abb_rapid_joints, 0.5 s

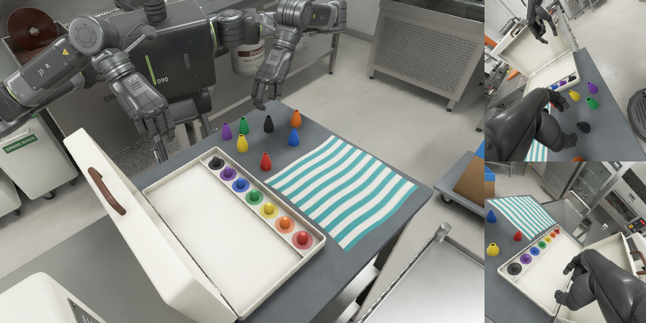R joints 108 39 -65 111 82 -91 46, 470 -96 1081, 0 0 -100, 90 43 0, 21, tips 15 22 124, 15 72 125, 6 43 74, -10 40 66, -21 39 59. L joints 97 72 -63 127 106 -74 1, 373 203 1009, 0 0 -100, -54 84 0, 51, tips 15 -14 124, 24 -80 125, 7 -80 125, -10 -40 66, -22 -39 59. Torso joints 208. Base. Camera 1027 -93 1508, -67 21 -72, 37 92 -8
T_ROB_R: MoveAbsJ [107.7,38.8,-65.2,110.6,81.6,-91.3,46.0], vmax, fine, tool0;
T_ROB_R: g_MoveTo 20.8;
T_ROB_R: Set_thumb [14.9,21.9,124.2];
T_ROB_R: Set_index [15.0,71.8,125.3];
T_ROB_R: Set_middle [6.3,43.4,74.0];
T_ROB_R: Set_ring [-10.1,40.0,66.0];
T_ROB_R: Set_little [-21.4,39.1,59.5];
T_ROB_L: MoveAbsJ [97.1,71.7,-63.1,127.1,106.4,-73.9,0.9], vmax, fine, tool0;
T_ROB_L: g_MoveTo 51.3;
T_ROB_L: Set_thumb [15.0,-13.7,124.3];
T_ROB_L: Set_index [23.8,-79.8,125.2];
T_ROB_L: Set_middle [6.6,-80.2,125.2];
T_ROB_L: Set_ring [-9.9,-40.0,66.4];
T_ROB_L: Set_little [-21.6,-39.0,59.4];
Set_torso [208.5];
Set_base [0.0,0.0,0.0];

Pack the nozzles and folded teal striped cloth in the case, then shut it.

T_ROB_R: g_MoveTo 20.9;
T_ROB_R: Set_thumb [14.5,21.6,124.5];
T_ROB_R: Set_index [15.3,72.7,125.6];
T_ROB_R: Set_middle [6.2,43.5,73.9];
T_ROB_R: Set_ring [-10.2,40.2,65.4];
T_ROB_R: Set_little [-21.1,39.1,59.6];
T_ROB_L: MoveAbsJ [92.4,73.9,-64.9,129.5,102.8,-69.3,-0.5], vmax, fine, tool0;
T_ROB_L: g_MoveTo 34.7;
T_ROB_L: Set_thumb [15.1,-25.5,123.3];
T_ROB_L: Set_index [23.8,-71.7,125.3];
T_ROB_L: Set_middle [6.6,-72.0,124.2];
T_ROB_L: Set_ring [-9.9,-40.0,65.4];
T_ROB_L: Set_little [-21.4,-39.0,59.2];
